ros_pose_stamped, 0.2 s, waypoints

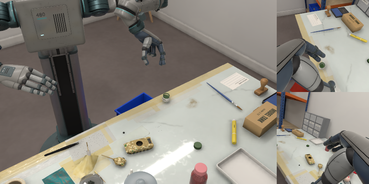R 512 -73 999, -6 59 -81, 66 63 41, 93, tips 15 -10 122, 21 103 119, 4 105 123, -13 105 119, -28 101 98. L 430 346 952, 64 -15 -76, 18 -92 34, 60, tips 15 -12 122, 24 -88 123, 6 -87 123, -9 -31 77, -18 -32 69. Camera 1303 -7 1565, -74 24 -63, 32 95 -1
right_pose: {position: {x: 0.5120, y: -0.0727, z: 0.9988}, orientation: {x: -0.325, y: -0.893, z: -0.280, w: 0.134}}
right_gripper: {position: 0.0931}
right_thumb: {thumb_x: 0.0148, thumb_y: -0.0097, thumb_z: 0.1220}
right_index: {index_x: 0.0213, index_y: 0.1034, index_z: 0.1191}
right_middle: {middle_x: 0.0039, middle_y: 0.1051, middle_z: 0.1229}
right_ring: {ring_x: -0.0126, ring_y: 0.1054, ring_z: 0.1195}
right_little: {little_x: -0.0284, little_y: 0.1015, little_z: 0.0984}
left_pose: {position: {x: 0.4304, y: 0.3457, z: 0.9520}, orientation: {x: 0.926, y: 0.146, z: 0.323, w: 0.132}}
left_gripper: {position: 0.0604}
left_thumb: {thumb_x: 0.0155, thumb_y: -0.0122, thumb_z: 0.1220}
left_index: {index_x: 0.0236, index_y: -0.0882, index_z: 0.1228}
left_middle: {middle_x: 0.0058, middle_y: -0.0869, middle_z: 0.1227}
left_ring: {ring_x: -0.0087, ring_y: -0.0310, ring_z: 0.0768}
left_little: {little_x: -0.0182, little_y: -0.0318, little_z: 0.0692}

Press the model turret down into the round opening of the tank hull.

right_pose: {position: {x: 0.5121, y: -0.0730, z: 0.9987}, orientation: {x: -0.325, y: -0.893, z: -0.281, w: 0.135}}
left_pose: {position: {x: 0.4688, y: 0.3034, z: 0.9370}, orientation: {x: 0.936, y: 0.061, z: 0.330, w: 0.110}}
left_gripper: {position: 0.0608}
left_thumb: {thumb_x: 0.0149, thumb_y: -0.0098, thumb_z: 0.1220}
left_index: {index_x: 0.0235, index_y: -0.0852, index_z: 0.1231}
left_middle: {middle_x: 0.0063, middle_y: -0.0842, middle_z: 0.1226}
left_ring: {ring_x: -0.0088, ring_y: -0.0314, ring_z: 0.0774}
left_little: {little_x: -0.0174, little_y: -0.0323, little_z: 0.0706}
